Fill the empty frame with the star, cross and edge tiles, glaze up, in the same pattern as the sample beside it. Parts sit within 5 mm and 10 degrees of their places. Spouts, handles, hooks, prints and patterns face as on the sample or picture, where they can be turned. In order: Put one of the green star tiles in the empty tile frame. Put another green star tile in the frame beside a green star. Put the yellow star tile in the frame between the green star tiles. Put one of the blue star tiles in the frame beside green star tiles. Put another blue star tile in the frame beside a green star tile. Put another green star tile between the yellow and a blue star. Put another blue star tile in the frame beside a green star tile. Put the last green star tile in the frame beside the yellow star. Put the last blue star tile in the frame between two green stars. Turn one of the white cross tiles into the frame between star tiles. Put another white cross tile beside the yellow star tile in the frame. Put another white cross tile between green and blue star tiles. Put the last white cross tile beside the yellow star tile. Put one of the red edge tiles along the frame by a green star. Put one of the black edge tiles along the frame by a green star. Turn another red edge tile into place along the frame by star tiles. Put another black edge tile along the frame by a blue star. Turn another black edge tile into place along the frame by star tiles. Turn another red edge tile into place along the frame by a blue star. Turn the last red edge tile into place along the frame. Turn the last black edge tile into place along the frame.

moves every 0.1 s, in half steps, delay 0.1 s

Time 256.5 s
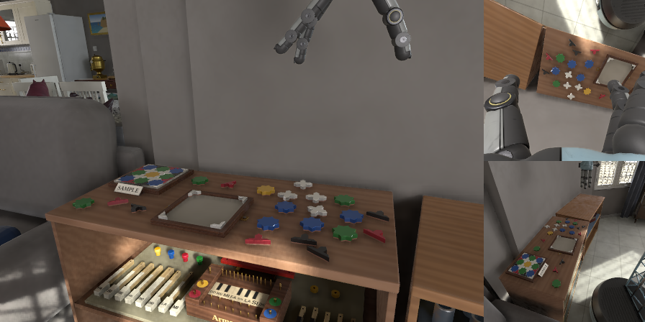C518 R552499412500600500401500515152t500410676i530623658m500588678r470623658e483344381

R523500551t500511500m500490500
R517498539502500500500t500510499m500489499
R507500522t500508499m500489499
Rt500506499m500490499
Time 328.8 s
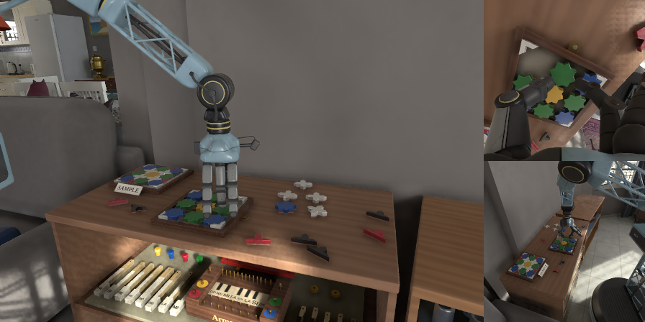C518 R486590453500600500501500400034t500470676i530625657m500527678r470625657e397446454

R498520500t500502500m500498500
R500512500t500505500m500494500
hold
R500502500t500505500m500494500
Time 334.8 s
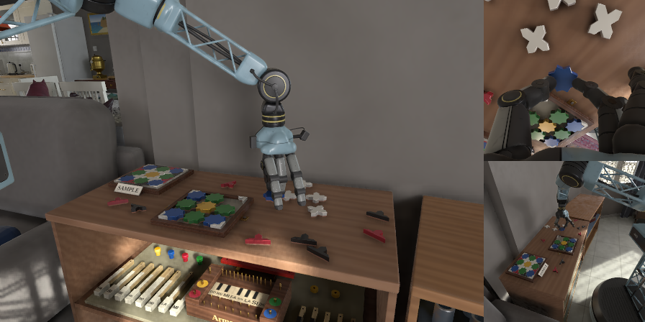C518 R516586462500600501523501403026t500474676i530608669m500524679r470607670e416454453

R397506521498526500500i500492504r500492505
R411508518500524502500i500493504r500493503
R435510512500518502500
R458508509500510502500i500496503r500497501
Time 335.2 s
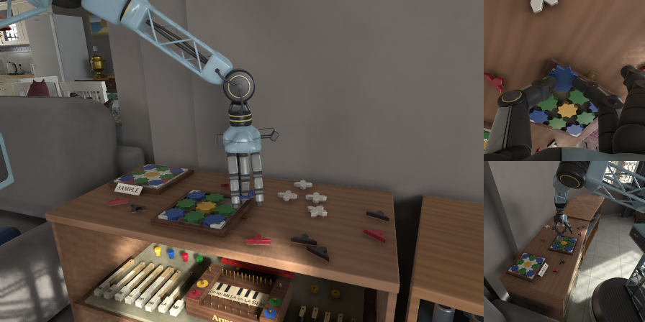C518 R496587466500600501505501400026t500474676i530599674m500524679r470598675e401451455

R478504505498504500500i500496502r500497501
hold
hold
R502500500500500502500
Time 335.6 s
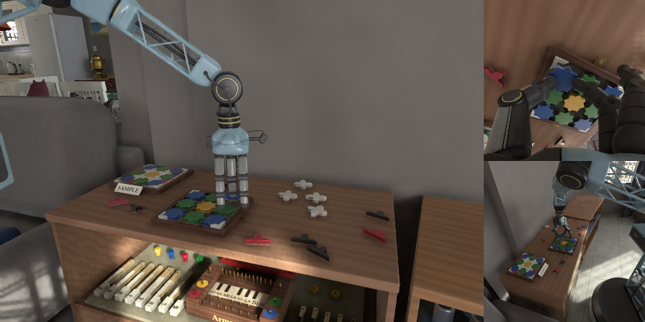C518 R492588467501600500502500400026t500474676i530595676m500524679r470595676e398451455

hold
hold
hold
R500502500
R500508502498500500500
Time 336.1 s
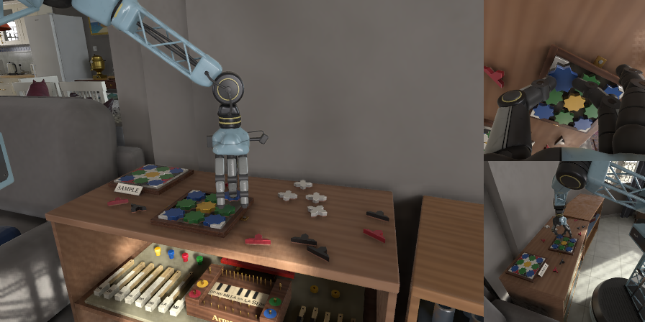C518 R492588467500600500502500400026t500474676i530595676m500524679r470595676e399452455

R500510502
R500510502e492516507
R500508500e494516506
R500510500e498510504
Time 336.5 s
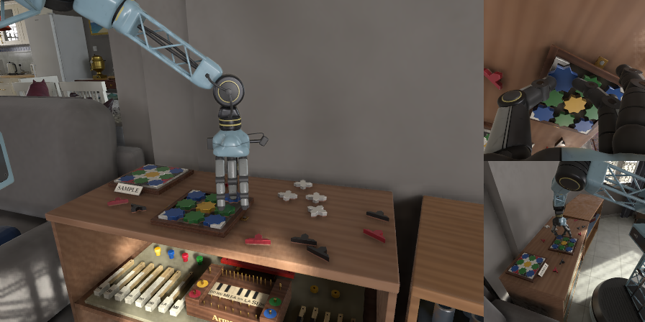C518 R493590468500600499502499400026t500474676i530595676m500524679r470595676e398455457

R500508500e502504502
R500508500e502502500
R500508500e502502500
R500508500e502506502
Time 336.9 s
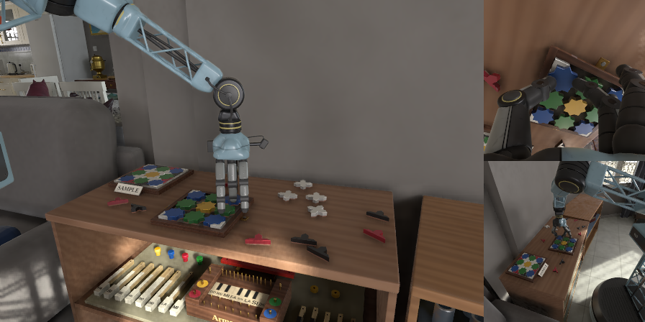C518 R492593468500600499502499400026t500474676i530595676m500524679r470595676e399456457

Re500504502
R500502500
hold
hold
Rt500509497i500503499m500485495r500503499
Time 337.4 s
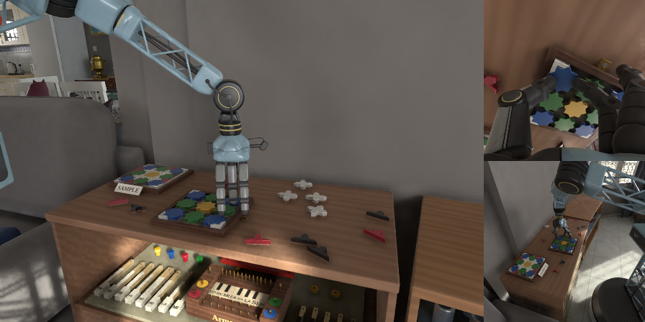C518 R493593468500600499502499400026t500474676i530595676m500524679r470595676e399456457

R500498500t500505498i500514493m500491497r500513493
Rt500500499i500522488m500499499r500524485
Rt500498500i500521487m500501499
R500492500i500515489r500515490
R502482500m500502499r500508495
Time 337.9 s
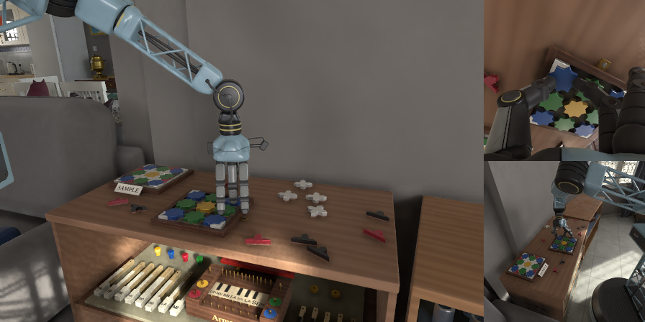C518 R493593468500600499502499400028t500473676i530617664m500524678r470616663e399456457

R514472501500492500500i500505496m500501500r500505496
R530464502500480500500t500498500i500505496m500502500r500504497
R556468504502464500500t500495500i500505496m500505500r500502498
R577474509502448500500t500494500i500503497m500506500r500505496
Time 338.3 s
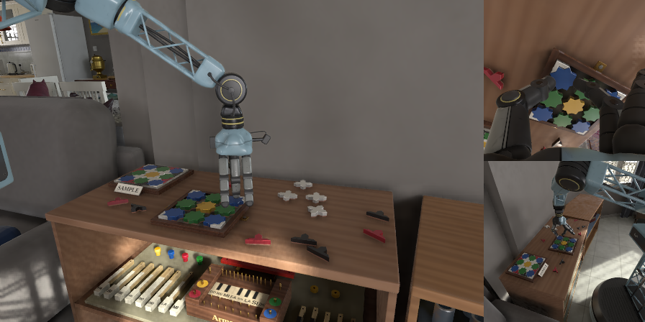C518 R497587468500600499511499401031t500472676i530622660m500526678r470621660e403452455

R599484509502436500500r500503497
R609490513500428500500i500502498r500502498e597516482
R615496510500426500500e599526479
R613500513502426500500e601530475
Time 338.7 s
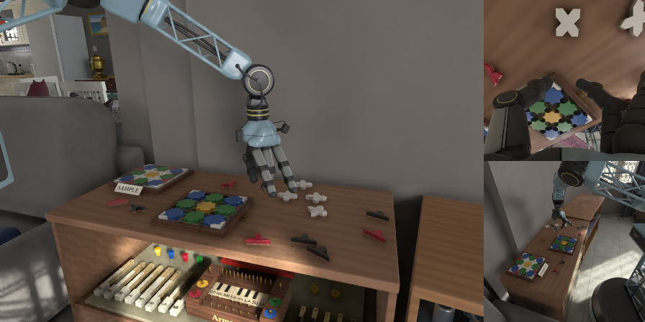C518 R517584470500600499555499417041t500467676i530624657m500531678r470625657e423455451

R613502511502426500500e600534471
R611504511502426498500
R603508511502432498500
R591508510502440500500
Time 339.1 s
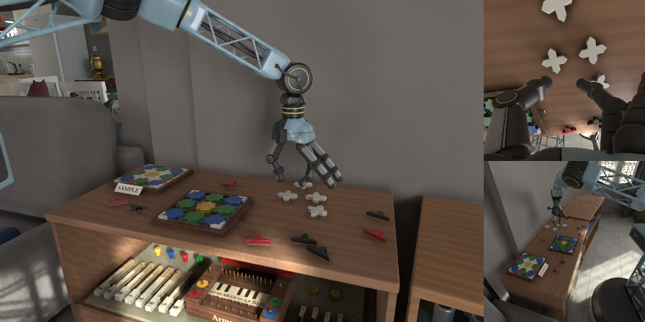C518 R543585473500600499593500462042t500466676i530625657m500531678r470625657e443463445

R567508508502456500500
R542508505502472498500
R518504505502486498500
R506502502
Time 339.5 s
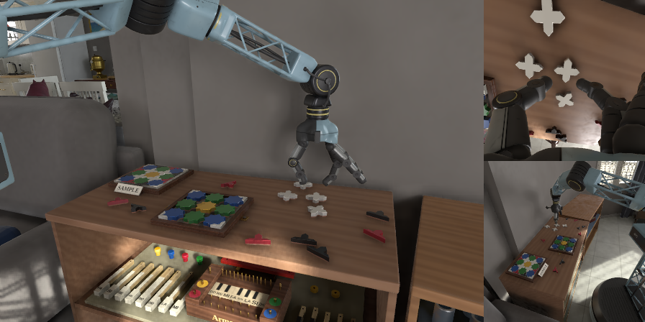C518 R553586474500600499599500484042t500466676i530625657m500531678r470625657e453469440

hold
hold
hold
hold
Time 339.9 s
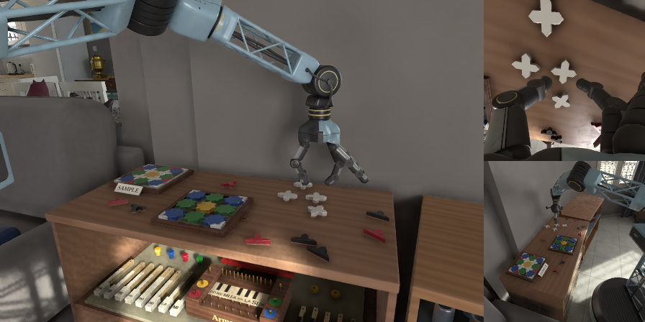C518 R553587474500600500599500485042t500466676i530625657m500531678r470625657e453469440

R502510500500508500500
R504524500500514500500
R504534500500514500500
R502534502500510500500
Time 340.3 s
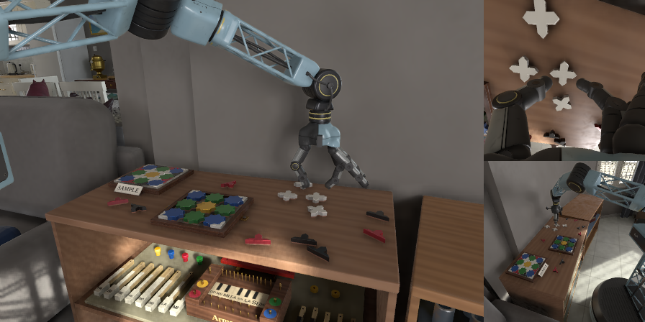C518 R554592474500600500597500477042t500466676i530625657m500531678r470625657e454472440

R500526500e500522504
R500520500t500502500m500499500
R500512500t500505500m500496500
hold
